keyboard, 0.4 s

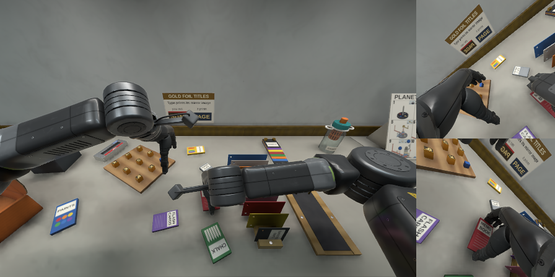R 4 427 278, 0 100 1, -16 -1 99, 81, tips 15 -5 124, 21 91 125, 4 92 125, -12 89 122, -27 87 110. L -120 290 325, 0 100 0, 2 0 -100, 96, tips 15 9 124, 21 -102 125, 4 -103 125, -12 -103 122, -28 -102 104. Base. Camera 448, 0 57 82, 100 0 0

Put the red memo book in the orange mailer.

R> d25 r76 w12 e1 x15 L> d23 f15 w79 q3 x27 thumb 0 -10 1 index 0 7 1 middle 0 5 0 ring 0 7 0 little 1 6 3
